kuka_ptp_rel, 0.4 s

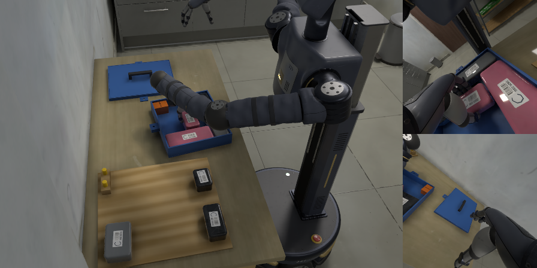R joints 64 122 -54 122 105 -57 6, 344 -491 263, 0 0 -100, 100 0 0, 96, tips 15 -12 123, 21 106 124, 4 106 125, -13 107 122, -28 104 102. L joints 77 -10 -89 51 113 -98 -111, 440 -115 49, 0 0 -100, 99 12 0, 51, tips 14 -12 124, 21 -78 125, 4 -78 125, -13 -79 121, -27 -74 110. Torso joints 599. Base. Camera 595 1012 1040, -13 -72 -69, -98 17 0

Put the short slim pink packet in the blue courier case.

L: PTP_REL {A1 -0.58, A2 -0.11, A3 -0.16, A4 -0.28, A5 -0.45, A6 0.30, A7 -0.31}
L: GRIP(35.8)
L: SET_thumb({thumb_x -0.2, thumb_y 7.1, thumb_z 2.0})
L: SET_index({index_x 0.4, index_y -4.2, index_z 0.9})
L: SET_middle({middle_x 0.1, middle_y -2.4, middle_z 0.6})
